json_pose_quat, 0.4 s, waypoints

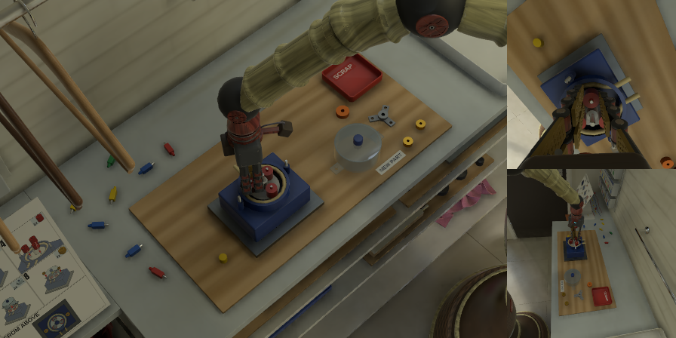R 630 380 132, 0 0 -100, 78 -63 0, 22. Camera -20 1000 1563, 39 -38 -84, -76 -64 -7
{"arm": {"position": [0.630, 0.380, 0.132], "rotation": [0.000, 0.902, 0.431, -0.002], "gripper": 0.022}}

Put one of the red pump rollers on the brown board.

{"arm": {"position": [0.633, 0.375, 0.185], "rotation": [0.001, 0.902, 0.431, -0.003], "gripper": 0.016}}
